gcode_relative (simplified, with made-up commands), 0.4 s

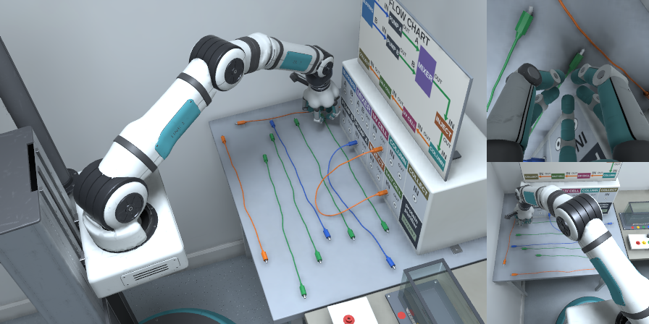R 709 375 55, 17 21 -96, 90 -42 7, 23, tips 0 -20 146, 19 -6 147, 12 16 146, -12 16 146, -19 -6 146. Camera 163 -771 1170, 16 68 -72, 94 -33 -10

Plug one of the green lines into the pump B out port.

G91 G1 X7.6 Y20.7 Z-19.8 A-3.2 B-2.8 C1.8 S23.9
